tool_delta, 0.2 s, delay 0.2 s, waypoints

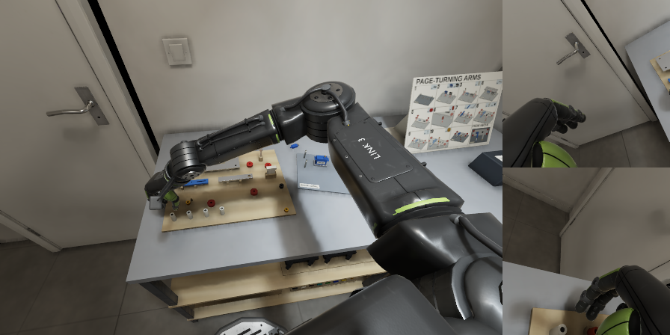R -237 492 330, 0 100 1, -95 0 31, 25, tips 15 27 125, 24 66 125, 6 66 125, -10 40 67, -21 39 60. L -389 202 141, 0 100 0, 39 0 -92, 96, tips 15 12 123, 21 -106 124, 4 -106 125, -13 -107 122, -28 -104 102. Base. Head -23 46. Camera 577, 0 72 70, 100 0 0

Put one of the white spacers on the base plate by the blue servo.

R505497521500500500501t500500499i500500501m500500500r500500500l501500499 L500500500 B500500500
